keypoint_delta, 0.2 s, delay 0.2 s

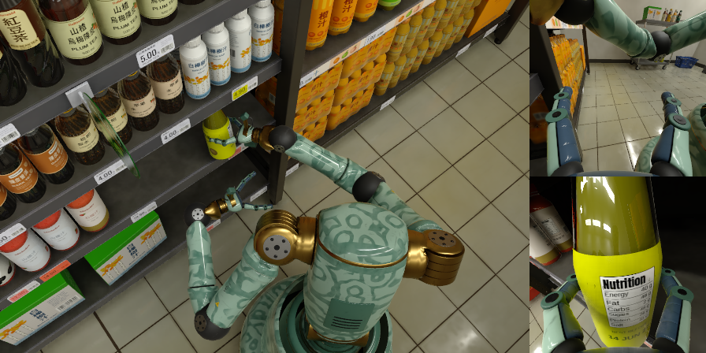R -81 1167 695, -94 21 26, 30 18 94, 61, tips 0 -35 96, 0 37 97. L 30 1219 551, 90 4 43, 43 -1 -90, 83, tips 0 49 96, 0 -50 97. Camera 1845, 3 90 44, 100 -3 0

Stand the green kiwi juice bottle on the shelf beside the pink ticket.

R478531499502462526494436500t500533493i500450480 L500500500t500501500i500500500
